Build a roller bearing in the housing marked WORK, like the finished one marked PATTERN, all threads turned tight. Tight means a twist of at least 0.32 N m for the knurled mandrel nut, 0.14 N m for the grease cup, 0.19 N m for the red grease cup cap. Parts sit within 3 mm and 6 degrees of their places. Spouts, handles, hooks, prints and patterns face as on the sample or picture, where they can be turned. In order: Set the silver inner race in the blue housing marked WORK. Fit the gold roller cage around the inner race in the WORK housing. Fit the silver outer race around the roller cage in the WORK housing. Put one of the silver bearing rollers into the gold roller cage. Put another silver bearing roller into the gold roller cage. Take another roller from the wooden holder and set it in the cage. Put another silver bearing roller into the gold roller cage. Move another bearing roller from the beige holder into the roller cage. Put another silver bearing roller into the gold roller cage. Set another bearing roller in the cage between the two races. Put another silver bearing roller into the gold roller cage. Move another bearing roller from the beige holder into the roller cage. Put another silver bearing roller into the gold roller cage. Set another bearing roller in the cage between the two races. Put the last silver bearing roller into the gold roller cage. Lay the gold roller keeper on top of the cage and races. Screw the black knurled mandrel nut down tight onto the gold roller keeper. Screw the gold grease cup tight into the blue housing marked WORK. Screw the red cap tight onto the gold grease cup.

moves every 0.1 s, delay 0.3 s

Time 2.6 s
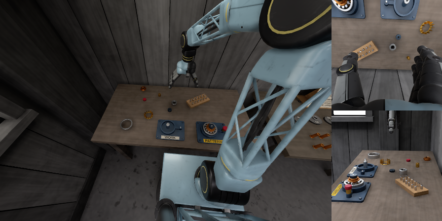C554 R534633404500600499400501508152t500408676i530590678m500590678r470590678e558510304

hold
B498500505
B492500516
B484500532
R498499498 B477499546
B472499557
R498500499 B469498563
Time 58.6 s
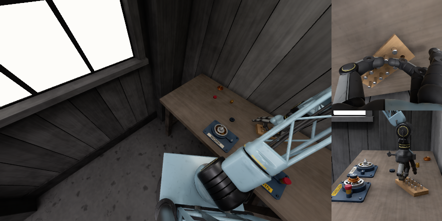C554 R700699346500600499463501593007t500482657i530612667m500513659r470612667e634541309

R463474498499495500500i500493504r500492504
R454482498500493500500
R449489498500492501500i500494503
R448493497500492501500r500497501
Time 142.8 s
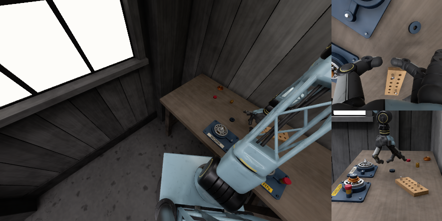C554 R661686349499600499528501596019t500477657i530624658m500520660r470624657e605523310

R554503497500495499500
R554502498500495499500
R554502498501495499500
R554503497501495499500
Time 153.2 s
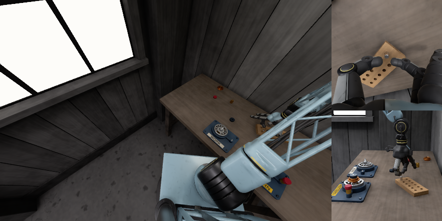C554 R693695348500600499473501596019t500478658i530622659m500520660r470624657e630537307

R500513500
R500514500
R500510500
R499506500
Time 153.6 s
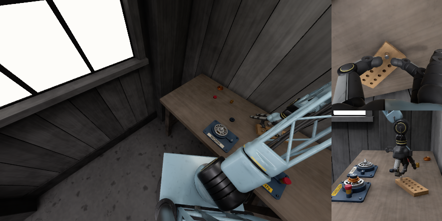C554 R693697348500600499473501596019t500478658i530622659m500520660r470624657e631538308

R500503500
hold
Rt500502500i500502498m500499500
Rt500505500m500495500
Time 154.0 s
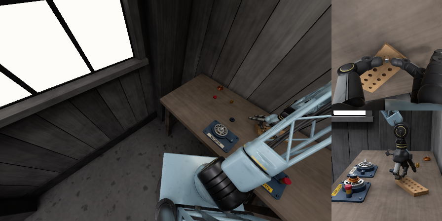C554 R693701348500600499473501596019t500478658i530622659m500520660r470624657e633541309

hold
Rt500504500m500495500
Rt500504500m500495500
Rt500500499m500498499r500500501
Rt500502498i500500499m500494497r500495504
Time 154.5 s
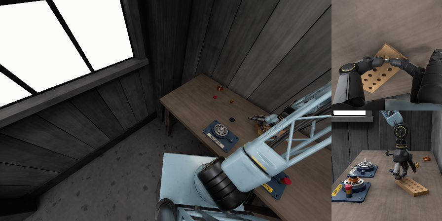C554 R693701348500600499473501596012t500481658i530622660m500516660r470624657e633541309

Rt500505496i500496503m500490494r500493506
R500499500i500493506m500490494r500492506
R500492500t500507497i500494505m500490495r500492506
R499483500i500495503r500492506
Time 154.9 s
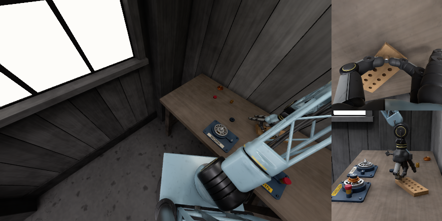C554 R693701348500600499473501596009t500482658i530619662m500514660r470622659e633541309

R495477499i500496503r500492505
R489476499500500501500i500498502r500492505
R475480499r500492505
R461485498r500492505
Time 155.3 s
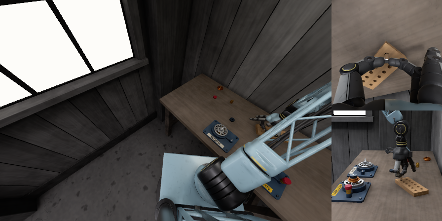C554 R693697348500600499473501596007t500483657i530609670m500514659r470613666e631539308

R451490498500500500500i500498501r500492505
R448494498i500496502r500491504
R448496497
R447496497i500496502r500495502
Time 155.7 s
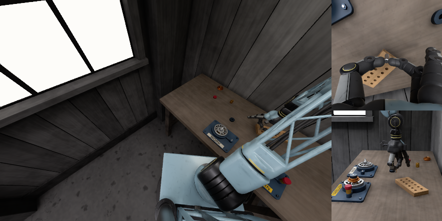C554 R680689347500600499473501596007t500483657i530608670m500514659r470603672e623531305

R447495498i500495502
R447495498
R448495498i500495502
R448495497i500495502
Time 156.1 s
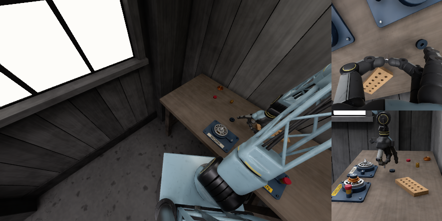C554 R658687346500600499473501596007t500483657i530603673m500514659r470595676e610522304

R447495497
R447496498500499501500
R448496498
R449496498
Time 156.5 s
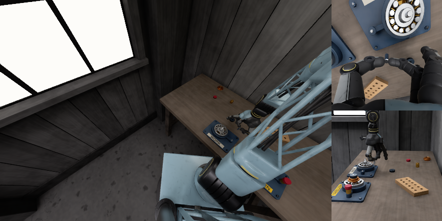C554 R635685345500600499473501596007t500483657i530597675m500514659r470594676e597516302

R453500498
R460506498
R475512499
R488515499
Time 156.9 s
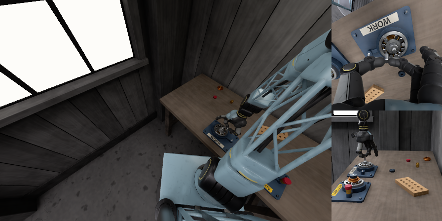C554 R613683344500600499472501596007t500483657i530595676m500514659r470594676e584511299

R497511500
hold
hold
R500499500
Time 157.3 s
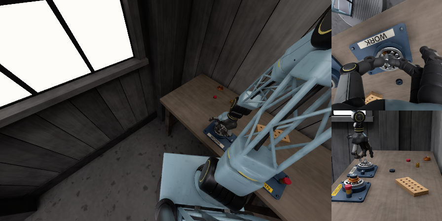C554 R603688343500600499472501596007t500483657i530595676m500514659r470594676e581512302

R500500501
R501504500
R501508499
R501510499499500500500
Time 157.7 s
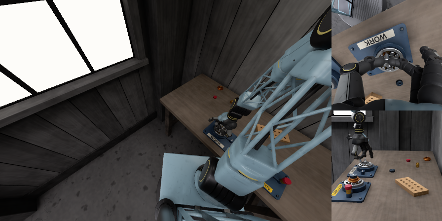C554 R603688343500600499472501596007t500483657i530595676m500514659r470594676e582512303

R501509499
R500508500
R500508500t500505497m500492496
R500506500t500502499m500497499
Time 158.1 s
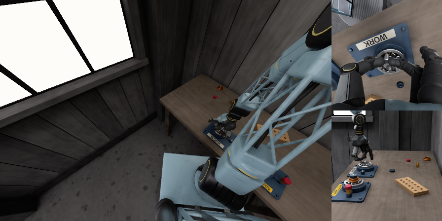C554 R604692343499600498472501596007t500483657i530595676m500514659r470594676e584514306

Rt500499500m500501500
hold
Rt500499500
Rt500499500m500500499
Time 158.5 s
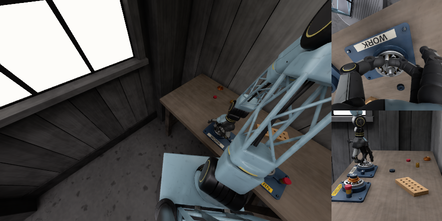C554 R604695343499600498472502596008t500483657i530595676m500514660r470594676e586516310

Rt500497500m500503500
Rt500495500m500504500
Rt500496500i500502499m500504500r500502499
Rt500498500i500514492r500515492
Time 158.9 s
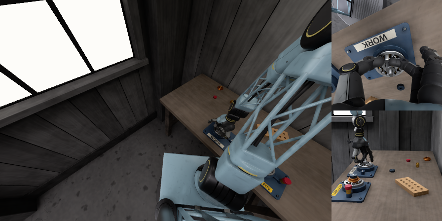C554 R604695343500600498472501596011t500481658i530595676m500516660r470594676e586516310

Ri500520489m500501500r500520489
Ri500518489r500517490
Ri500513491r500514490
Ri500511492r500512491
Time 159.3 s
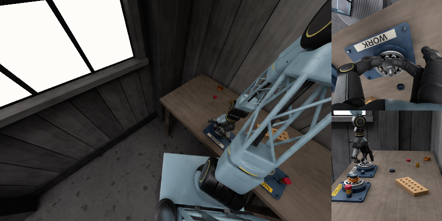C554 R604694343500600498472501596019t500477657i530602672m500520660r470602672e586516310

hold
R500499500t500498500i500505496m500502500r500506496
R500495500t500495500i500502498m500506500
R500491500t500492500m500509500
